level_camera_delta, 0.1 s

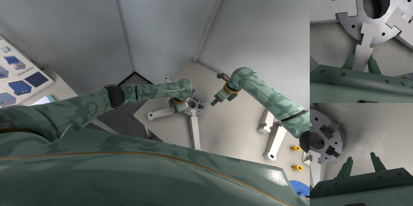R 370 544 296, 0 100 -1, 83 0 56, 54. L 120 573 257, 0 100 -1, 28 -1 -96, 36. Base. Camera 618, 0 89 46, 100 0 0

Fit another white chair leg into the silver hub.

R500500500 L499513500500500500490 B500500500
